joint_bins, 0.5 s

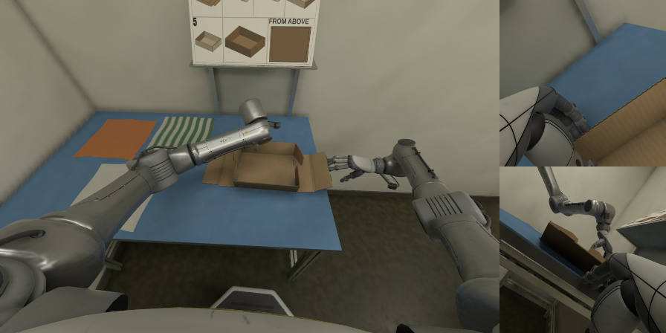R joints 42 38 -16 34 118 -93 -103, 652 -324 769, 6 61 -79, 8 78 62, 104, tips 9 -10 133, 25 112 135, 6 113 135, -12 113 132. L joints 56 21 -56 82 30 -81 63, 735 25 850, -10 0 -99, -99 0 10, 36, tips 14 -25 134, 25 -77 135, 7 -77 136, -12 -77 131. Torso joints 719. Base. Head 5 50. Camera 134 5 1413, 64 6 -77, 9 -100 0

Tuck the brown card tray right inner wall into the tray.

128 128 128 129 128 128 128 255 128 128 128 128 128 128 128 128 128 128 128 128 133 125 131 117 139 127 121 53 129 122 128 128 134 128 128 136 128 128 133 128 128 128 128 128 128 128
